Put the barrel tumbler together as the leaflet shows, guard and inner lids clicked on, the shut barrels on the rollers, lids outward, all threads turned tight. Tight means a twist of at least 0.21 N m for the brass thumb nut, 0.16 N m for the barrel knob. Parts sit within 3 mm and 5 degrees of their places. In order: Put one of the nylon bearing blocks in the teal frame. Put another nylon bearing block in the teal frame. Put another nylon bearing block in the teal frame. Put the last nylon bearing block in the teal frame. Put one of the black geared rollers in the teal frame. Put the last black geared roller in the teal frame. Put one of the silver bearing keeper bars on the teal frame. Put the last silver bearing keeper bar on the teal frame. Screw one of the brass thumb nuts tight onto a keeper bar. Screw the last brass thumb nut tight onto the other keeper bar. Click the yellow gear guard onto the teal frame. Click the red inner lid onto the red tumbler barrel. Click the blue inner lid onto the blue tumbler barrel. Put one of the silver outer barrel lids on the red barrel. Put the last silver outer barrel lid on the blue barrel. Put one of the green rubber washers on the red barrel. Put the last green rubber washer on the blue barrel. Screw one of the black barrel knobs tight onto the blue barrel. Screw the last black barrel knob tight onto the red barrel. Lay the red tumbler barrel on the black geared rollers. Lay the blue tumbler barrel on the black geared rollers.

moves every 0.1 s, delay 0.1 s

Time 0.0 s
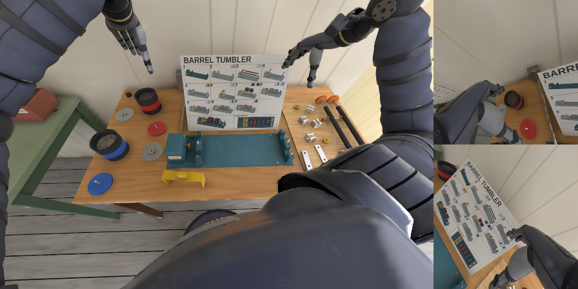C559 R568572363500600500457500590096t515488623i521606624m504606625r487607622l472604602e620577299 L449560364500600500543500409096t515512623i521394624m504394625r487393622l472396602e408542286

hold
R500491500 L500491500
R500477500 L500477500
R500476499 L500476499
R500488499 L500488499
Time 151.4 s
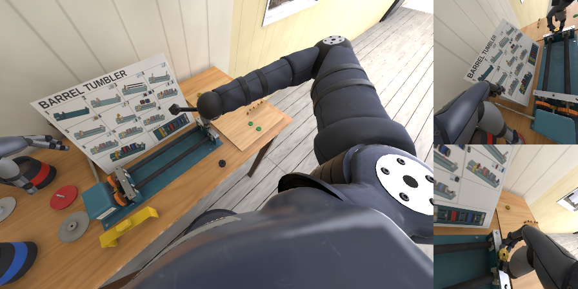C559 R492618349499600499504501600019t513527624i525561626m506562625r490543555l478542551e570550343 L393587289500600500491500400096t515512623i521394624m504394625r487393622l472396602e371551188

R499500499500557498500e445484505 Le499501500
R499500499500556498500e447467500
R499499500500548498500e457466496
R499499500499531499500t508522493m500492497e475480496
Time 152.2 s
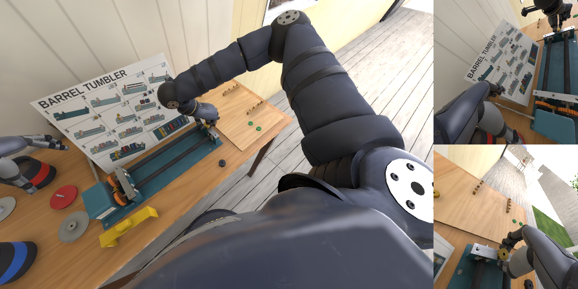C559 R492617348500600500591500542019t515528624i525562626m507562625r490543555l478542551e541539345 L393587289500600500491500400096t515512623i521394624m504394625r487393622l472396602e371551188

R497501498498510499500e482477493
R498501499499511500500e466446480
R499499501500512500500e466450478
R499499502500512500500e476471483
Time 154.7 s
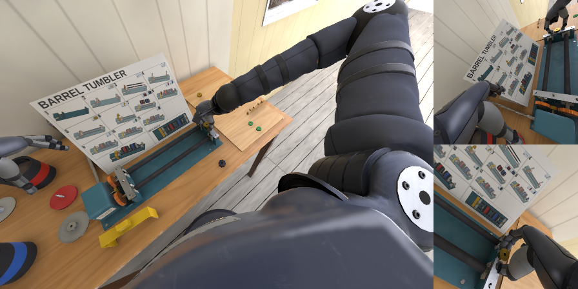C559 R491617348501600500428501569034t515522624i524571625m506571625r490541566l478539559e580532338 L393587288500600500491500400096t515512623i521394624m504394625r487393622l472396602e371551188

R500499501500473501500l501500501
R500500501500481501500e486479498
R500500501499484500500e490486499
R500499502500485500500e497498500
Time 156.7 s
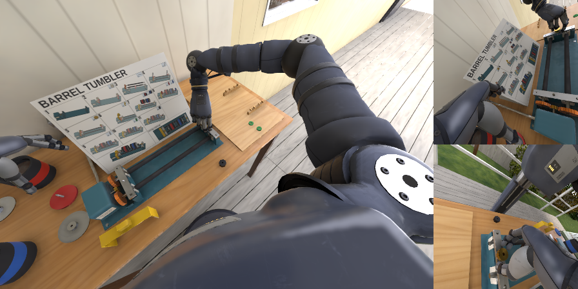C559 R492617348499600499511499401034t515522624i524571625m506571625r490541566l479539560e556550346 L394587289500600500491500400096t515512623i521394624m504394625r487393622l472396602e371551188

hold
Rt500503500i500499500m500497500
Rt500505500i500496500m500495500
R501500499m500495500
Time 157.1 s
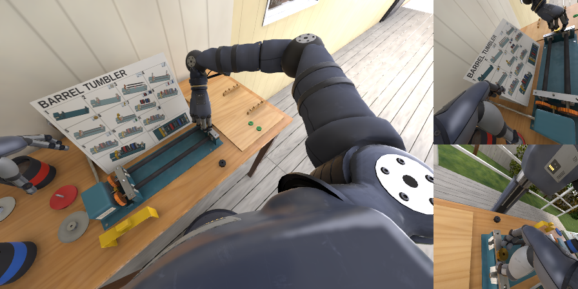C559 R492617348500600500510500401033t515522624i524571625m506570625r490541566l479539560e556550346 L394587289500600500491500400096t515512623i521394624m504394625r487393622l472396602e371551188

R501500499500501500500t500505500i500496500m500495500
Rt499500500i500496500m500495500
R500500500500504500500t500499500i500496500m500495500
R500501500500524500500i500496501m500497500e519500499
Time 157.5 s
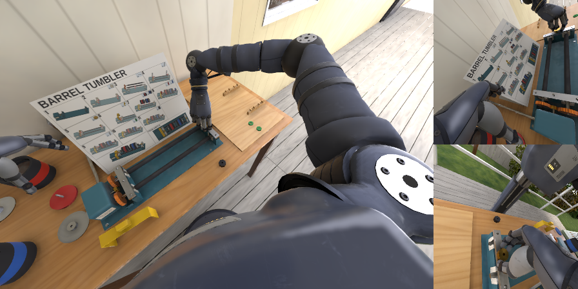C559 R492617348500600500510500400024t515526625i524566625m506564626r490541566l479539560e556550346 L393587289500600500491500400096t515512623i521394624m504394625r487393622l472396602e371551188

R500501500500545500500i500498500m500500499
R501500501500554500500t501510498i499498499m500496498r500500499l500501499e547496492 Le500500500
R501500501500556500500t502518496i499495498m499493497r500500497l500500498
R500499501500557501500t502522494i498492497m499489496l501500497e548491485
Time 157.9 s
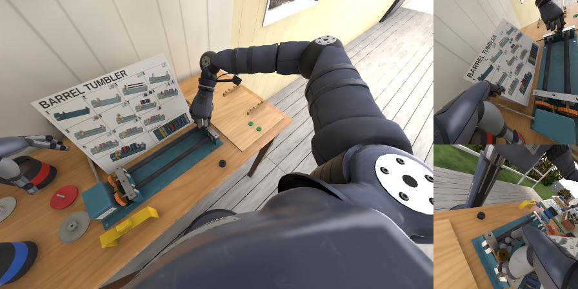C559 R492618348501600500456500410022t515525624i524563625m507563625r490541566l479539560e569549344 L393588289500600500491500400096t515512623i521394624m504394625r487393622l472396602e371551188

R500499500500555501500t502519494i498491497r500500497l501500497
R499499499500546501500t502519494i498490497m500488495r499500497
R499499500500536501500l500500497e517481491
R500499500500531500500t502520494r500500497
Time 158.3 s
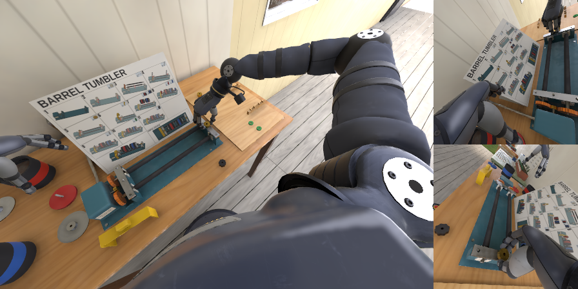C559 R492617348501600500405501468020t515527624i523563625m506562625r490540562l480539556e585544338 L393587289500600500491500400096t515512623i521394624m504394625r487393622l472396602e371551188

R500499500500530500500
R500499499500528500500r500501497l500501498e502489497
R500499499500526500500e506504498
R500500499500526500500e507517499
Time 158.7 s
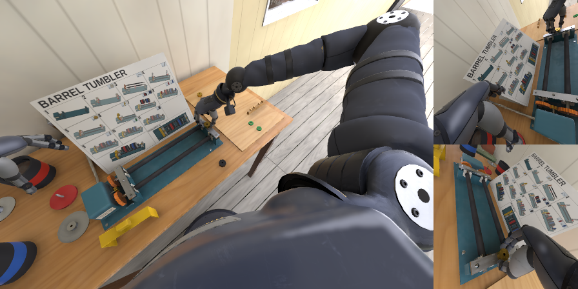C559 R492617348501600500401501512020t514527624i523562625m507562625r490541559l479539553e588537336 L394587289500600500491500400096t515512623i521394624m504394625r487393622l472396602e371551188

R500499499500528500500i499492497r500501498l500501499e508526499
R500500499500534500500
R500499500500540500500
R500499500500545500500t504520494r499501499l500501499
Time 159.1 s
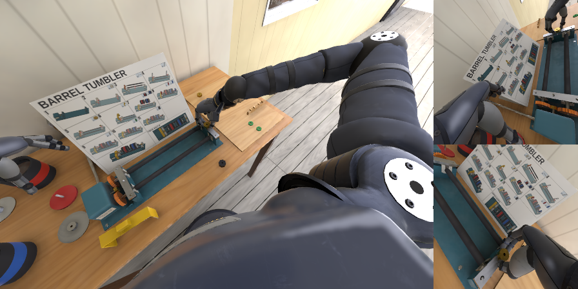C559 R491617348500600499415500553019t513527624i524562625m507562625r490542557l478541552e590545336 L393587288500600500491500400096t515512623i521394624m504394625r487393622l472396602e371551188

R500500500500551499500
R500500500500556499500
R500499500500557499500e444510516
R500499500500557499500
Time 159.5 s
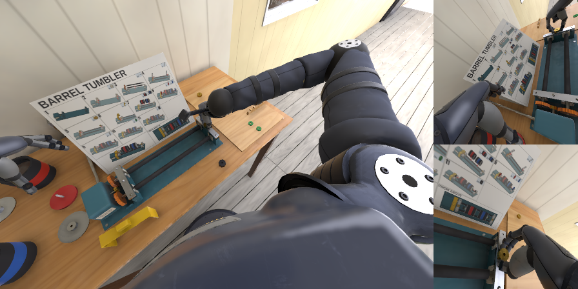C559 R492617348499600499474501597020t514527624i524562625m507562625r489543556l478542551e576551342 L393587289500600500491500400096t515512623i521394624m504394625r487393622l472396602e371551188

R499500499500557499500e445500509
R499500499500557498500e444478505 Le501501500
R500499499500556498500e446464500
R499499499500548498500e460465497
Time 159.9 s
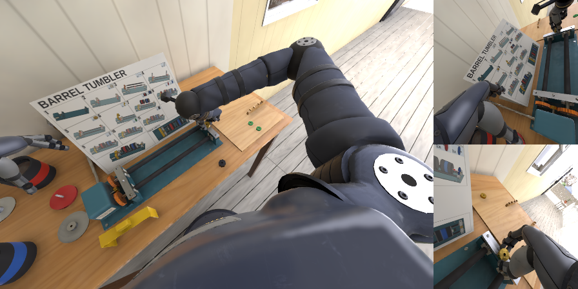C559 R492618348499600500555501583019t514527624i524562625m507562625r489543556l478542551e553549346 L393587289500600500491500400096t515512623i521394624m504394625r487393622l472396602e371551188

R499498499499530499500e477480497
R500499500499516500500e489490498
R500499500499512500500e492492498
R499499500499511499500e492493498
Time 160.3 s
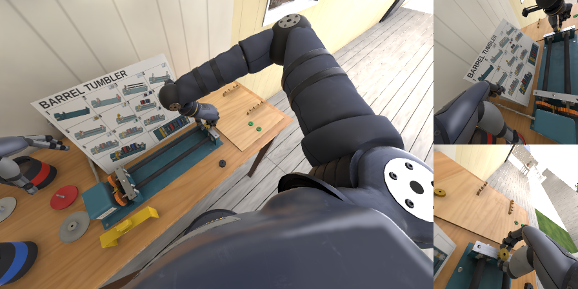C559 R492618348499600501588500547020t514528624i524562625m507562625r489543556l478542551e542540345 L393588289500600500491500400096t515512623i521394624m504394625r487393622l472396602e371551188

R499499500499511499500
R498500497498510499500e489486496
R498500497498510500500t505520494i498493498m499486494e470453484
R500499498500511500500e464444477
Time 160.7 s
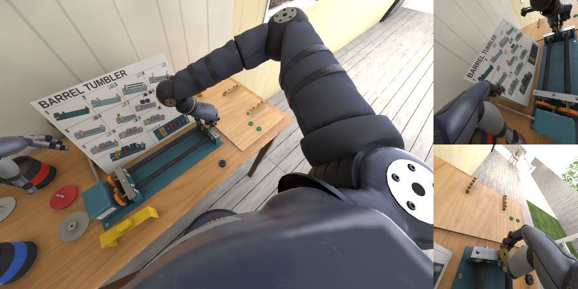C559 R492618348500600500595500532020t513528624i524562625m507564626r489543556l478542551e538536343 L393587288500600500491500400096t515512623i521394624m504394625r487393622l472396602e371551188

R500499499500512500500e471462479
R500499499499511500500e479478484
R500499499499508501500t506519495i499492498
Re495495496
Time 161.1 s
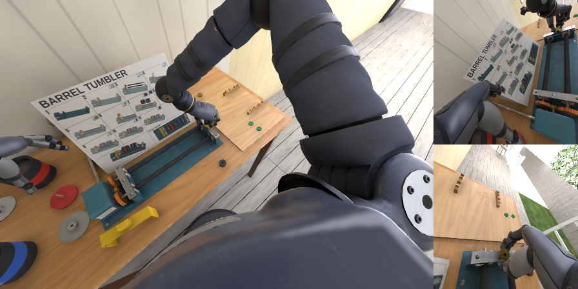C559 R493617349500600500599500517021t513528624i523562625m508565627r489543556l478542551e526518335 L394587289500600500491500400096t515512623i521394624m504394625r487393622l472396602e371551188

Rt508520494i499493498m497483492
hold
Rt507518495i499495498m498485493
Rt503508498i500498499m499493497
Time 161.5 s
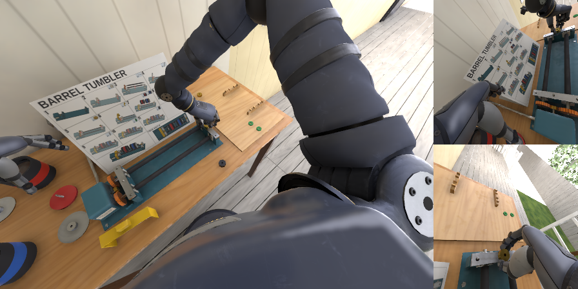C559 R492617349500600500599500515021t513527624i523562625m508565627r489543556l478542551e524517334 L393587288500600500491500400096t515512623i521394624m504394625r487393622l472396602e371551188

Rt499500500i500501500m501500500
Rt499498500i500502500m500502500
R500499499500500500500t499497500i500502500m500503500
R501500499500483500500t499496500i500503500m500504500e513507508
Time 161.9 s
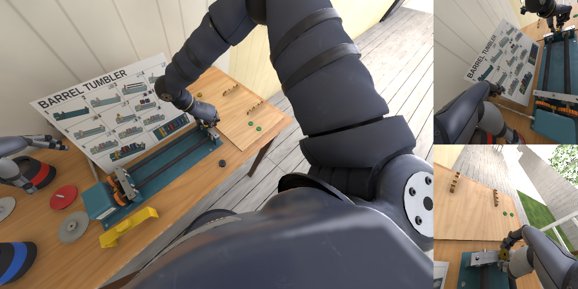C559 R492617348500600500599500514024t513526624i524564625m509566627r489543556l478542551e524517334 L393587289500600500491500400096t515512623i521394624m504394625r487393622l472396602e371551188

R501500500499460500500t501495500i500506500m499507499r500498502l500499501e531518517
R500501500499448500500t501498500i500506500m499504499r500498506l501498505e544528522
R500500501500445500500t502499500m498502499r500500505l501499504e548530519
R500500501501444501500m499499499r500500503l501498504e548521512
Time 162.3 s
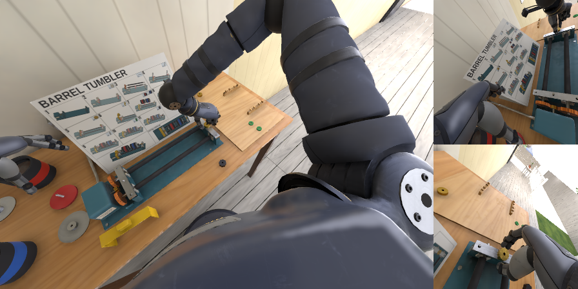C559 R492617348500600499580501560035t513522624i524570625m508572626r490541558l478541553e536523340 L394587289500600500491500400096t515512623i521394624m504394625r487393622l472396602e371551188

R499500500501444501500r500500502l501498503
R499499499500444501500t501501500r500500502e552505500
R499500499500444500500r500500502l500500502e561517498
R501501500500444501500r500500502
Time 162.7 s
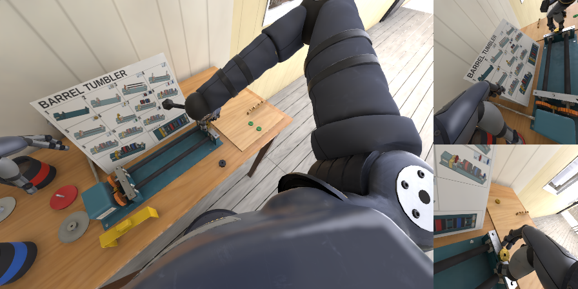C559 R492617349500600499509501600035t515522624i524571625m507572625r490541563l479538557e557529343 L394587289500600500491500400096t515512623i521394624m504394625r487393622l472396602e371551188

R501501500500444501500r500500502
R501500499500446501500r500500502l500501501e542494485
R500500499500450500500
R499500499500458501500r500499501e506477491
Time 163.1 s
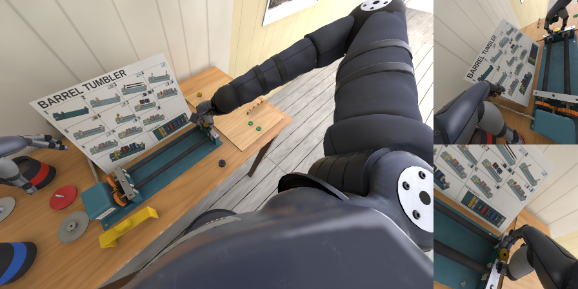C559 R491617348501600500432501573034t515523624i524571625m507572625r490541565l478539559e579531338 L393587288500600500491500400096t515512623i521394624m504394625r487393622l472396602e370551188

R499500501499470501500
R501500502499480501500e489480497
R501500501500484501500e495490498
R501500500500484500500e499498500
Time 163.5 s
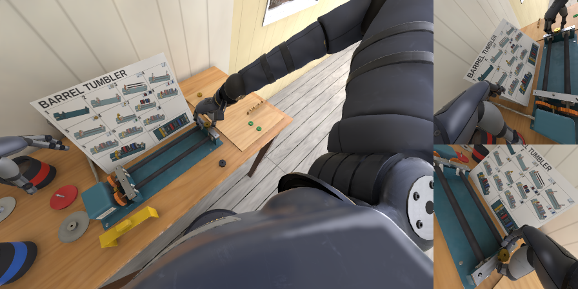C559 R492618348500600500405500532034t515523624i524571625m507572625r490540566l478539559e579522336 L394587289500600500491500400096t515512623i521394624m504394625r487393622l472396602e371551188

R500500501500484500500e504510502
R499500501500484500500
R500500500500481500500e519537503
R500500499500474500500e519549504
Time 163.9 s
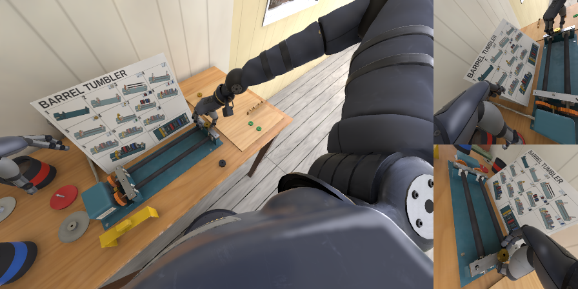C559 R491618348500600500400500509034t516523624i524571625m507572625r490540566l478539559e581525336 L394587289500600500491500400096t515512623i521394624m504394625r487393622l472396602e371551188

R501500500500469501500e511547504
R501500500500467501500
R500500500500459500500
R499500500501449500500
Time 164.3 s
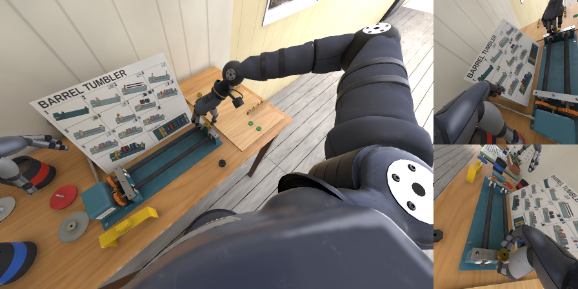C559 R491617348500600500406500466034t516523624i524571625m507572625r490540566l478539559e584543338 L393587288500600500491500400096t515512623i521394624m504394625r487393622l472396602e371551188

R500500499500445500500e460513514
R500500499500444500500e453505513
R500500500500444500500
R500500500501446499500e452501507
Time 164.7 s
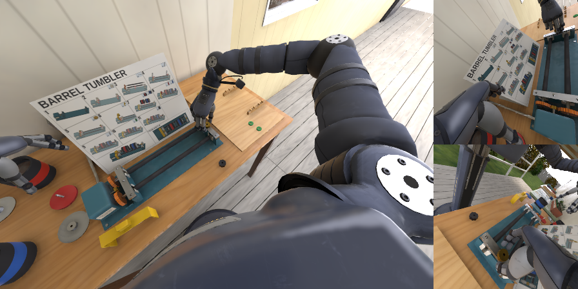C559 R492617348499600500458499409034t515523624i524571625m507572625r490540566l478539559e569549344 L393587289500600500491500400096t515512623i521394624m504394625r487393622l472396602e371551188

R500500500501465499500
R500500501501487499500
hold
hold
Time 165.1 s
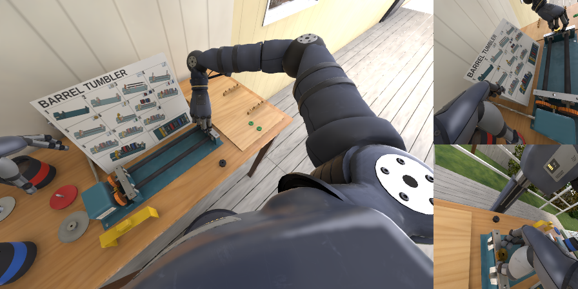C559 R492617348499600499509499400034t515523624i524571625m507572625r490540566l478539559e557550346 L394587289500600500491500400096t515512623i521394624m504394625r487393622l472396602e371551188

hold
hold
Rt500505500i500496500m500496500
hold
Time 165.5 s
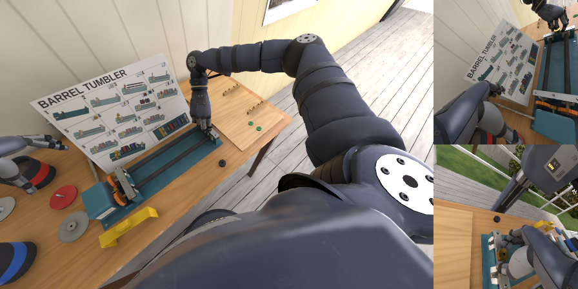C559 R492617348500600500509500400034t515523624i524571625m507572625r490540566l478539559e556549346 L393587289500600500491500400096t515512623i521394624m504394625r487393622l472396602e371551188

R501500499t499505500i500496500m500496500
Rt500499500i500496500m500496500
Ri500496500m500496500
R500500499500501500500i500496500m500496500
